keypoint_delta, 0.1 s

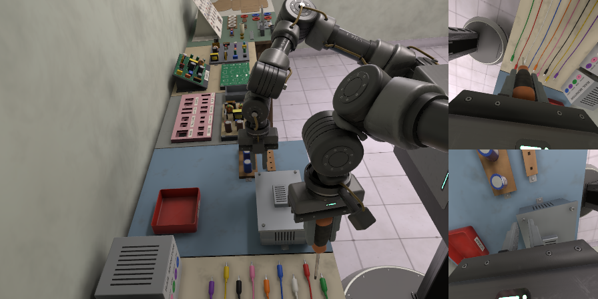R 40 670 779, 0 100 1, 100 0 -4, 20. L 124 510 386, 0 100 0, -99 0 -14, 29. Camera 782, -6 61 79, 100 10 0

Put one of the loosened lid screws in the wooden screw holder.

R500504500 L500500500529499504472499497
